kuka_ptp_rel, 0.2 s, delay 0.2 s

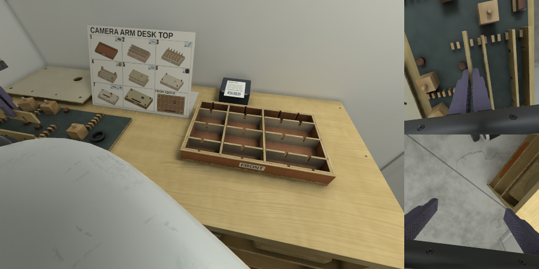R joints 126 82 -106 122 -75 104 -106, 335 -368 161, 0 0 -100, 53 85 0, 128. L joints 77 118 -78 59 95 -94 59, 66 791 107, 0 0 -100, -89 -46 0, 5. Torso joints 348. Base. Head 41 46. Camera 130 53 458, 52 46 -72, 66 -75 0

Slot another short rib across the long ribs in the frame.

R: PTP_REL {A1 0.01, A2 0.06, A3 0.01, A4 0.03, A5 -0.01, A6 0.01, A7 -0.02}
L: PTP_REL {A1 0.74, A2 1.66, A3 0.58, A4 12.64, A5 1.62, A6 0.13, A7 2.83}
L: GRIP(0.0)
